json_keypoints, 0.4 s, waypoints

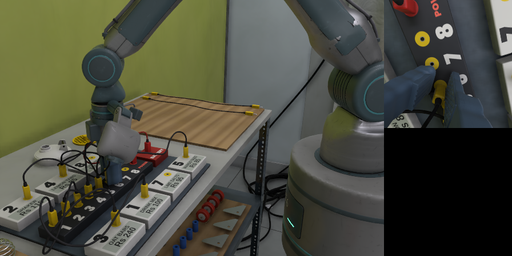R 582 69 901, 0 0 -100, -54 84 0, 19. Base. Camera 395 750 1283, 2 -93 -36, -100 -2 0
{"arm": {"points": [581.2, 68.3, 1020.9, 592.2, 52.6, 900.9, 571.4, 85.1, 900.9]}, "base": [0.0, 0.0, 0.000]}

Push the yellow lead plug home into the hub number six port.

{"arm": {"points": [585.1, 70.8, 1020.8, 596.2, 55.2, 900.7, 575.3, 87.7, 900.8]}, "base": [0.1, 0.1, 0.000]}
